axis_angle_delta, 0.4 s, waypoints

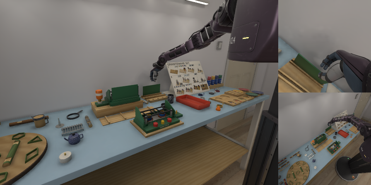R 378 -669 137, 0 0 -100, 64 -77 0, 14, tips 13 26 104, 20 53 105, 5 53 105, -9 34 56, -18 33 50. Base. Camera 299 387 355, 18 -94 -29, -98 -18 -1

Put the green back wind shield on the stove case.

position: 0.6 0.3 -0.8; gripper: 1.4; thumb: 0.0 0.0 0.0; index: 0.0 0.0 0.0; middle: 0.0 0.0 0.0; ring: 0.0 0.0 0.0; little: 0.0 0.0 0.0
base: 0.0 0.0 0.0
